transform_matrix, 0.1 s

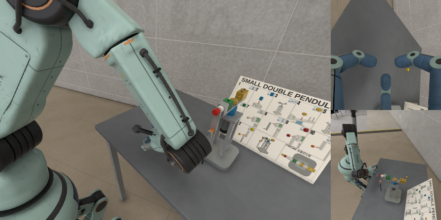R 323 -154 150, 34 78 -53, 90 -11 42, 32, tips 0 -24 132, 20 12 132, -21 12 133. Base. Camera 38 -462 529, 61 56 -56, 69 -72 4
matrix: -0.270 0.902 0.338 0.323 0.619 -0.107 0.778 -0.154 0.738 0.419 -0.529 0.150; gripper: 0.032; thumb: 0.000 -0.024 0.132; index: 0.020 0.012 0.132; middle: -0.021 0.012 0.133
base: 0.000 0.000 0.000

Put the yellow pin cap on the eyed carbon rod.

matrix: -0.442 0.881 0.167 0.356 0.665 0.197 0.721 -0.125 0.602 0.429 -0.673 0.157; middle: -0.020 0.012 0.133
